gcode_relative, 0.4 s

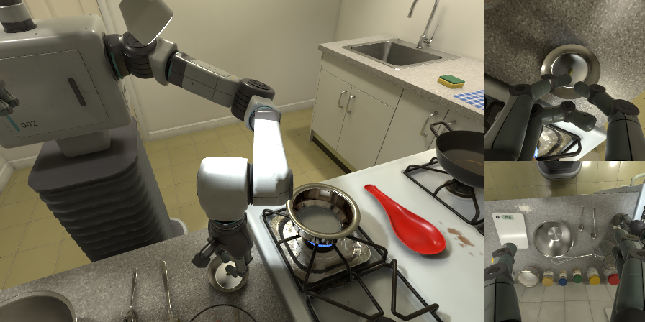R 489 34 417, 0 0 -100, 0 100 0, 126, tips 0 -75 146, 12 74 147, -12 74 147. L 574 341 39, 0 0 -100, -87 -49 0, 0, tips 0 21 141, 12 1 141, -12 22 98. Camera 843 288 535, -74 23 -63, 33 94 -4

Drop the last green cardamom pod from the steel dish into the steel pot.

T2 G91 G1 X0.8 Y0.0 Z-9.2
